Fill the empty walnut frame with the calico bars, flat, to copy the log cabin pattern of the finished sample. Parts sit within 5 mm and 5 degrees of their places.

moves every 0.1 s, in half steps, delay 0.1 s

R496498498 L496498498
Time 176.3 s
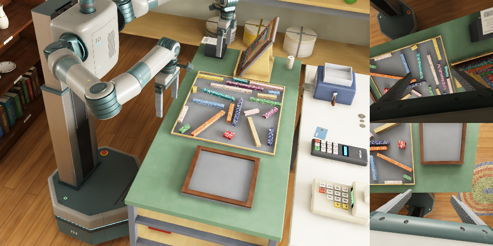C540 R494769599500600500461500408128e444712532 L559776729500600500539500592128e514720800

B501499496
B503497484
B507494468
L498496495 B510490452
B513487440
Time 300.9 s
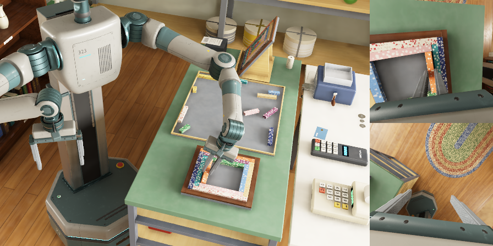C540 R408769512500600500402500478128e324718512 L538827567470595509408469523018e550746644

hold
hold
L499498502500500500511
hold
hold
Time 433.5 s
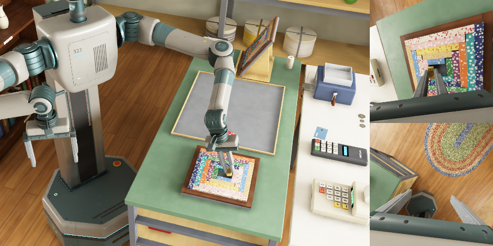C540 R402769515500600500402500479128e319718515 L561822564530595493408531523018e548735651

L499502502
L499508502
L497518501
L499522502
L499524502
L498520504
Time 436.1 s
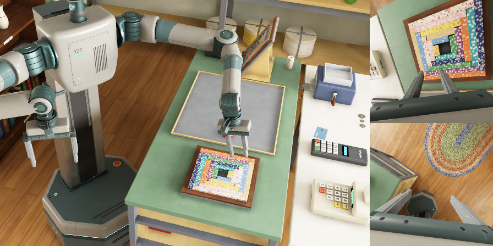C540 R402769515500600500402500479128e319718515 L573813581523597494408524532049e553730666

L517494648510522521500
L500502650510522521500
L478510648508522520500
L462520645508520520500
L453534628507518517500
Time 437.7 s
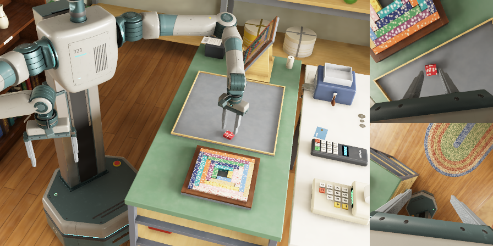C540 R402769515499600500402500479128e319718515 L566823629500600500416500555049e555732710

L497538501
L499532502
L499518502
L499508502
L497502501
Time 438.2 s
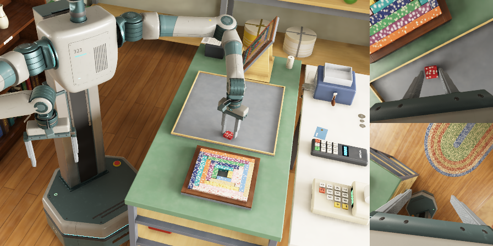C540 R402769515499600500402500479128e319718515 L566829629500600500416500554049e555735709

hold
L498498499498500499460
L500498500498500499460
L499498502500500500461
hold
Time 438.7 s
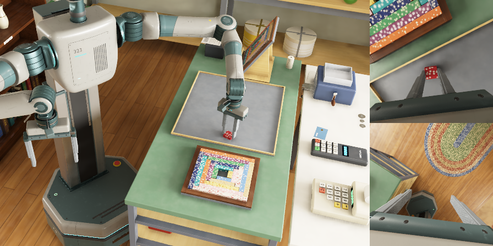C540 R402769515499600500402500479128e319718515 L566830629500600500416500554038e555735709

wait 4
L497498501
hold
hold
L498482499
L499464497
L504442488
L511432474
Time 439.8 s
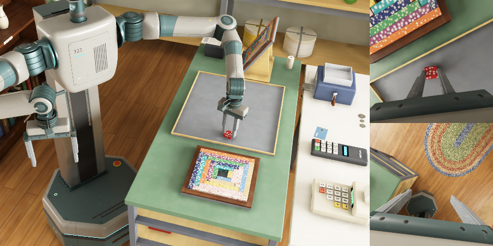C540 R402769515499600500402500479128e319718515 L566828629500600500416500554038e555734709

L523430446500496500500
L532434415500492500500
L532446388500486500500e508478387
L527458372500482500500
L514472361499480497500
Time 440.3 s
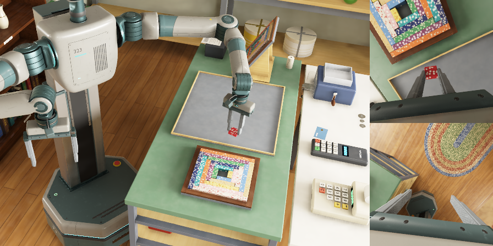C540 R402768515499600500402499479128e319718515 L570815617499600500414499551038e556730699

L498482358499478497500
L478492359499478497500
L460500363498478499500
L443512370498478499500
L431522380498478499500
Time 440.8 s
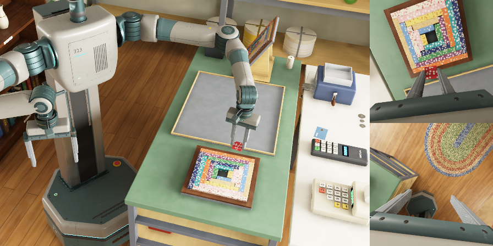C540 R402769515499600500402499479128e319718515 L570812588499600501407499537038e554730671

L425534397498480499500
L429540415498484499500
L444546442498490499500e473522435
L462546465e479524453
L480534486
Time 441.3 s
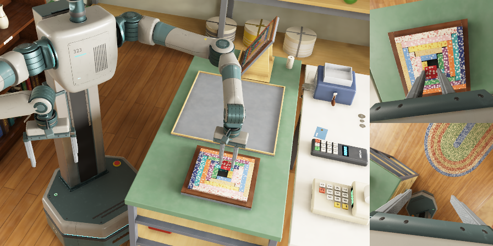C540 R402769515499600500402500479128e319718515 L557819567500600500403500525038e548734651

L491518495
hold
hold
L499498502
hold
L500498504
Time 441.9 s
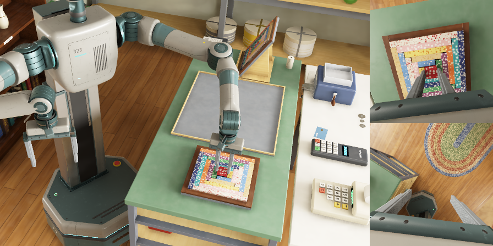C540 R402769515500600500402500479128e319718515 L554823565500600500403500525038e547736648

hold
L501500507
L502504505
L502510505
L501514503
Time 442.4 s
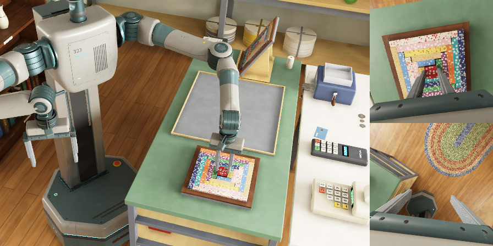C540 R402769515500600500402500479128e319718515 L555824566500600500403500525038e547736649

L499514502
L499512502
L499508502
hold
hold
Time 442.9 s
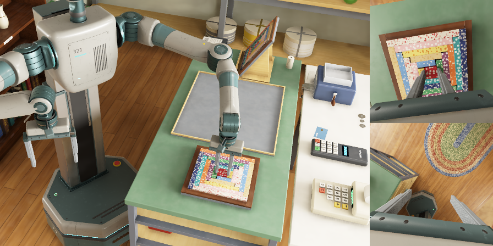C540 R402769515500600500402500479128e319718515 L555826565500600500403500525038e547738648

hold
L500498504500500500511
hold
hold
hold
L499496502
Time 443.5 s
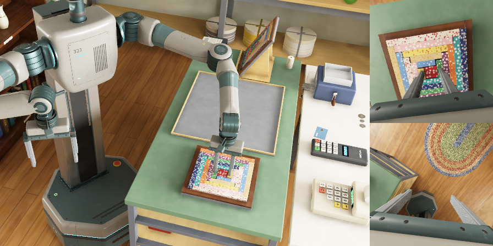C540 R402769515500600500402500479128e319718515 L555827566500600500403500525049e547738649

L499488502
L499476502
L498452504
L496428507500500500540
L491400513
L485378521
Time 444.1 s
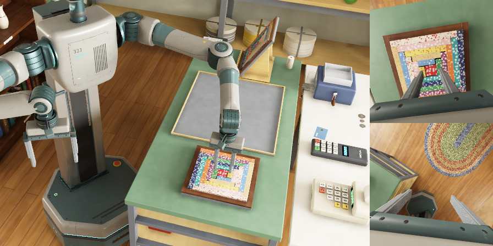C540 R402769515499600500402500479128e319718515 L555821566500600500403500525067e547735649

L476366530
L468362540
L464374544
L466394545e508440538
L474430534
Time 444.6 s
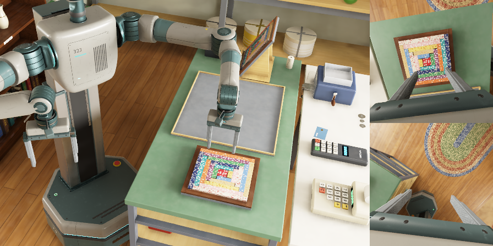C540 R402769515500600500402500479128e319718515 L550795571500600499403500525089e550721657

hold
L494488508
hold
hold
hold
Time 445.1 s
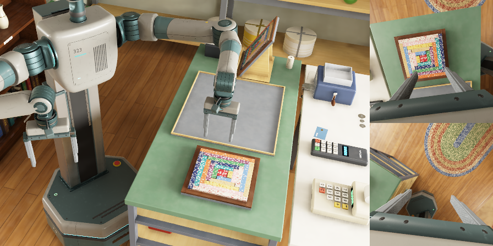C540 R402769515499600500402500479128e319718515 L547787575500600500403500525089e551716661

hold
hold
hold
hold
hold
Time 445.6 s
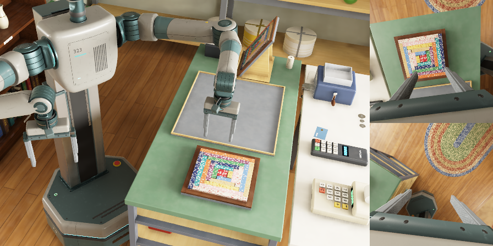C540 R402769515500600500402500479128e319718515 L547787575500600500403500525089e551716661

hold
hold
hold
hold
hold
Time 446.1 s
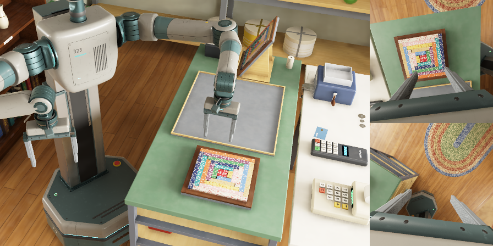C540 R402769515500600500402500479128e319718515 L547787575500600500403500525089e551716661

done
